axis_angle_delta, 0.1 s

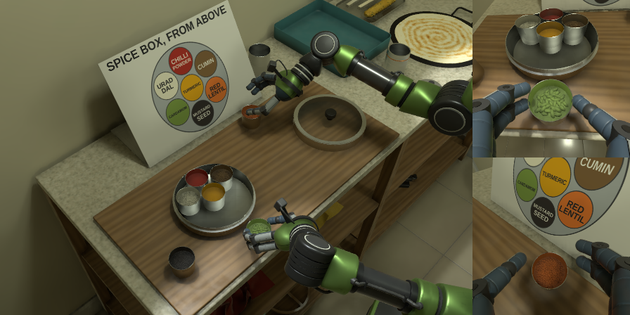R 743 -144 103, 76 24 -60, 39 -91 13, 62, tips 0 -40 146, 12 39 146, -12 39 147. L 543 189 64, 75 -17 -64, -32 -94 -12, 52, tips 0 35 145, 12 -34 146, -12 -34 147. Camera 304 726 990, 32 -57 -76, -87 -48 -1

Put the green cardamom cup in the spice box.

right position: 0.0 0.0 0.0; gripper: 6.2; thumb: 0.0 0.0 0.0; index: 0.0 0.0 0.1; middle: 0.0 0.0 0.0
left position: 0.2 0.0 2.9; rotation: -0.01 0.12 -0.99 0.5; gripper: 2.6; thumb: 0.0 -1.8 -0.4; index: 0.0 1.3 -0.2; middle: 0.0 1.4 -0.3
